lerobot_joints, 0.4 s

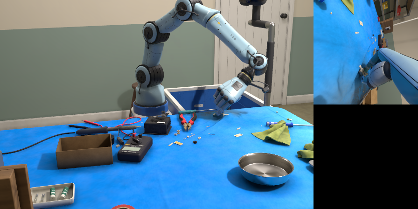R joints -126 15 37 76 -43 83 84, 44 535 20, 43 -40 -81, 68 73 0, 4, tips 18 40 148, 19 70 150, 8 53 75, -12 51 67, -26 50 61. Camera 562 1871 497, -18 -94 -29, -98 19 -3
{"j1.pos": -125.6, "j2.pos": 14.6, "j3.pos": 37.1, "j4.pos": 75.6, "j5.pos": -43.4, "j6.pos": 83.2, "j7.pos": 83.8, "grip.pos": 3, "thumb_x.pos": 18.4, "thumb_y.pos": 40.2, "thumb_z.pos": 148.0, "index_x.pos": 18.8, "index_y.pos": 70.1, "index_z.pos": 149.6, "middle_x.pos": 7.7, "middle_y.pos": 53.4, "middle_z.pos": 75.1, "ring_x.pos": -12.5, "ring_y.pos": 51.4, "ring_z.pos": 66.7, "little_x.pos": -26.1, "little_y.pos": 50.0, "little_z.pos": 60.7}

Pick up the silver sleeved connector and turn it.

{"j1.pos": -125.6, "j2.pos": 14.5, "j3.pos": 37.1, "j4.pos": 75.7, "j5.pos": -43.4, "j6.pos": 83.0, "j7.pos": 84.0, "grip.pos": 8, "thumb_x.pos": 18.1, "thumb_y.pos": 35.6, "thumb_z.pos": 147.8, "index_x.pos": 18.1, "index_y.pos": 74.8, "index_z.pos": 149.4, "middle_x.pos": 7.6, "middle_y.pos": 53.6, "middle_z.pos": 75.3, "ring_x.pos": -12.7, "ring_y.pos": 51.7, "ring_z.pos": 66.3, "little_x.pos": -25.0, "little_y.pos": 49.6, "little_z.pos": 61.5}
